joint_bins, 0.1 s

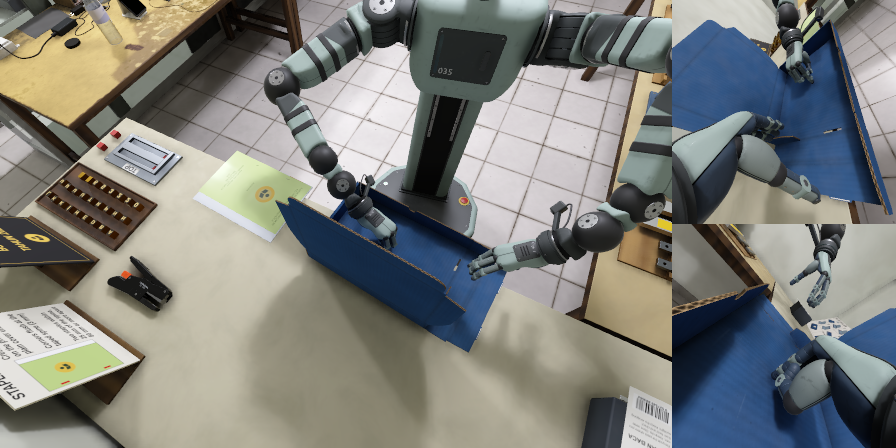R joints 69 48 90 100 23 -3 -112, 502 -65 812, 15 30 -94, 40 85 34, 0, tips 18 37 67, 15 40 104, 5 36 63, -8 34 55. L joints 128 21 3 92 -30 -26 -70, 538 169 902, 5 -8 -100, -35 93 -10, 81, tips 12 11 103, 18 -89 104, 3 -89 106, -11 -90 102. Torso joints 689. Base. Camera 887 -30 1606, -44 -21 -87, -31 95 -6

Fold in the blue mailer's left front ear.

128 128 128 128 128 128 128 0 128 128 128 128 128 128 128 128 128 128 128 128 135 130 118 139 125 125 116 255 128 128 128 128 128 128 128 128 128 128 128 128 128 128 128 128
